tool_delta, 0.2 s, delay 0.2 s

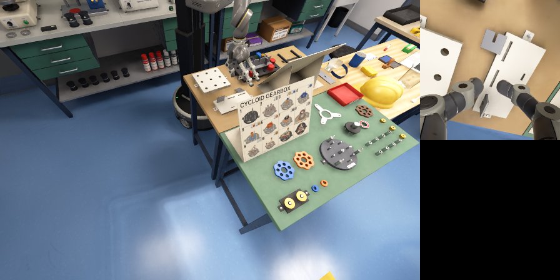R 172 630 840, 8 99 -7, 72 -10 -69, 18, tips 0 -21 176, 30 124 157, 0 20 178, -30 125 156. Base. Camera 1588, 3 84 54, 100 -4 0

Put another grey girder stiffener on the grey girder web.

R409503533500496536501t500500500i500500500m500500500r500500500 B500500500
